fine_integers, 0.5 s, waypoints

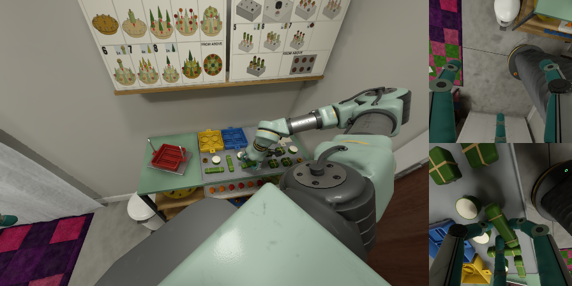R 281 -437 52, 15 -5 -99, -18 98 -8, 29, tips 0 -23 146, 21 12 147, -19 10 146. L 368 287 337, 0 0 -100, 19 -98 0, 142, tips 0 82 147, 71 -41 147, -71 -41 147. Base. Head -39 48. Camera 84 -51 633, 52 -42 -74, -63 -78 0
28141,-43746,5172,-2811,29808,-1003,2949,0,-2262,14571,2095,1191,14700,-1925,961,14601,36834,28666,33673,31258,2971,-19,14210,0,8201,14657,7110,-4105,14652,-7109,-4104,14653,0,0,0,-6835,8374

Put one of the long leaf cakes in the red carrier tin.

37877,-35999,10181,-69,29695,-1623,1476,0,-1898,14439,1134,636,14298,-1410,976,14461,36936,28696,33627,31245,2971,-43,14210,0,8202,14656,7110,-4105,14652,-7110,-4105,14652,-13,4,1,-6831,8374
